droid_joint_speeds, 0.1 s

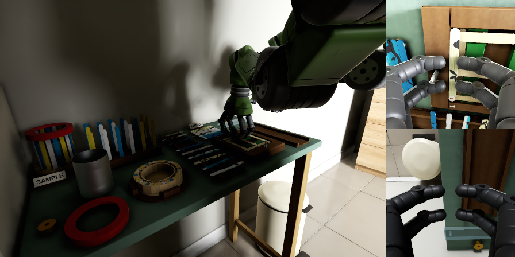R joints 7 -12 48 76 121 147 22, 466 -248 70, 0 0 -100, -2 100 0, 12, tips 18 -14 131, 18 14 130, -18 14 131, -18 -14 130. L joints -32 -11 51 61 36 -117 73, 457 -22 21, 12 0 -99, -99 -2 -12, 13, tips 18 14 130, 18 -14 130, -18 -14 130, -18 15 130. Torso joints 713. Base. Camera -18 440 280, 81 -50 -33, -54 -84 -4

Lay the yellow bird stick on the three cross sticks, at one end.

[0.00, 0.00, 0.00, 0.00, 0.00, 0.00, 0.00, 0.91, 0.000, 0.000, 0.000, 0.000, 0.000, 0.000, 0.000, 0.000, 0.000, 0.000, 0.000, 0.000, 0.00, 0.00, 0.00, 0.00, 0.00, 0.00, 0.00, 0.90, 0.000, 0.000, 0.000, 0.000, 0.000, 0.000, 0.000, -0.009, 0.004, 0.000, 0.000, 0.000, 0.000, 0.000, 0.000, 0.00]
